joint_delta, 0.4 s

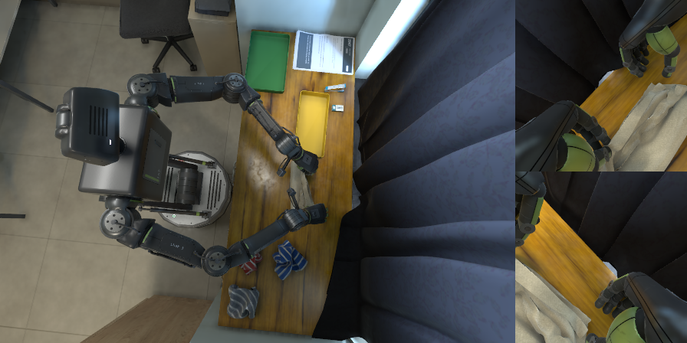R joints 82 21 -97 55 -107 39 -152, 694 -117 812, 5 5 -100, 96 28 6, 35, tips 14 22 124, 21 72 125, 4 72 125, -13 72 121, -28 74 110. L joints 73 19 -78 69 51 -55 38, 652 46 832, 5 -4 -100, -95 30 -6, 0, tips 16 -42 123, 22 -56 126, 4 -53 124, -13 -49 122, -27 -50 109. Torso joints 355. Base. Camera 467 -190 1922, -2 20 -98, 100 8 0

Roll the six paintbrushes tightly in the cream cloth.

R500500500500500500500501t500500500i500500500m500499500r500499500l500499500 L495513500531490490517500t502483493i499513495m500503499r500499500l500500500 B500500500
